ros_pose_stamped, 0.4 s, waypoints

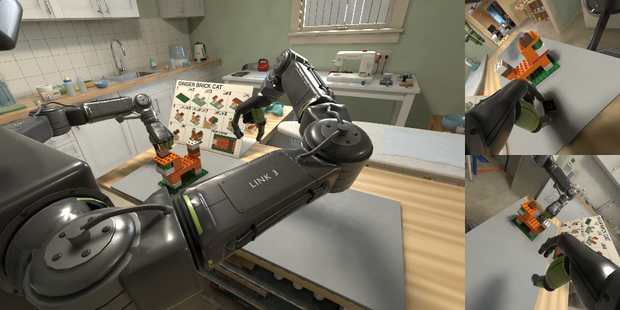R 539 -121 197, -1 1 -100, -3 100 1, 46, tips 15 16 124, 24 77 126, 6 77 125, -10 40 66, -22 39 59. L 505 258 43, -1 0 -100, 22 98 0, 14, tips 15 -27 124, 16 -68 125, 6 -45 62, -10 -42 56, -22 -42 51. Base. Camera 0 -407 490, 72 47 -51, 52 -86 -6
right_pose: {position: {x: 0.5391, y: -0.1207, z: 0.1968}, orientation: {x: 0.017, y: -1.000, z: -0.005, w: 0.003}}
right_gripper: {position: 0.0460}
right_thumb: {thumb_x: 0.0149, thumb_y: 0.0161, thumb_z: 0.1242}
right_index: {index_x: 0.0238, index_y: 0.0769, index_z: 0.1256}
right_middle: {middle_x: 0.0057, middle_y: 0.0775, middle_z: 0.1255}
right_ring: {ring_x: -0.0098, ring_y: 0.0400, ring_z: 0.0660}
right_little: {little_x: -0.0217, little_y: 0.0390, little_z: 0.0595}
left_pose: {position: {x: 0.5050, y: 0.2580, z: 0.0428}, orientation: {x: -0.112, y: -0.994, z: -0.001, w: 0.006}}
left_gripper: {position: 0.0144}
left_thumb: {thumb_x: 0.0152, thumb_y: -0.0270, thumb_z: 0.1240}
left_index: {index_x: 0.0162, index_y: -0.0678, index_z: 0.1252}
left_middle: {middle_x: 0.0064, middle_y: -0.0451, middle_z: 0.0623}
left_ring: {ring_x: -0.0100, ring_y: -0.0424, ring_z: 0.0562}
left_little: {little_x: -0.0219, little_y: -0.0418, little_z: 0.0513}
base: {forward: 0.0000, left: 0.0000, turn_left: 0.000}

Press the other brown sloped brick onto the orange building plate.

right_pose: {position: {x: 0.5391, y: -0.1207, z: 0.1948}, orientation: {x: 0.017, y: -1.000, z: -0.004, w: 0.003}}
right_gripper: {position: 0.0467}
right_thumb: {thumb_x: 0.0149, thumb_y: 0.0155, thumb_z: 0.1237}
right_index: {index_x: 0.0238, index_y: 0.0770, index_z: 0.1256}
right_ring: {ring_x: -0.0099, ring_y: 0.0401, ring_z: 0.0652}
right_little: {little_x: -0.0214, little_y: 0.0392, little_z: 0.0591}
left_pose: {position: {x: 0.5029, y: 0.2614, z: 0.0428}, orientation: {x: 0.036, y: -0.999, z: 0.000, w: 0.004}}
left_gripper: {position: 0.0003}
left_thumb: {thumb_x: 0.0171, thumb_y: -0.0465, thumb_z: 0.1182}
left_index: {index_x: 0.0184, index_y: -0.0481, index_z: 0.1193}
left_middle: {middle_x: 0.0064, middle_y: -0.0444, middle_z: 0.0631}
left_ring: {ring_x: -0.0096, ring_y: -0.0412, ring_z: 0.0573}
left_little: {little_x: -0.0212, little_y: -0.0410, little_z: 0.0519}
base: {forward: 0.0000, left: 0.0008, turn_left: 0.001}
